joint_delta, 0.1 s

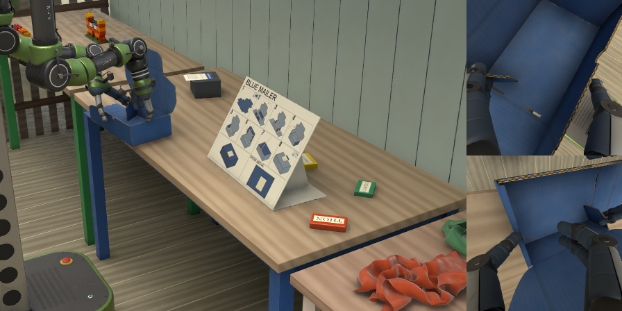R joints -21 -9 104 -18 -93 -70, 419 -78 114, 13 40 -91, -8 91 40, 52, tips 0 -42 146, 12 26 146, -12 28 147. L joints 2 -12 89 48 -98 11, 384 77 63, 37 -53 -76, -85 -53 -4, 126, tips 0 75 145, 12 -85 142, -12 -81 143. Torso joints 785. Base. Camera -486 -2206 995, 47 78 -42, 86 -51 0

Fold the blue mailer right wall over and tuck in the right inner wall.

R487527385571602531486t500515499i500501500m500500500 L501505489509492486500t500500500i500482486m500549509 B500500500
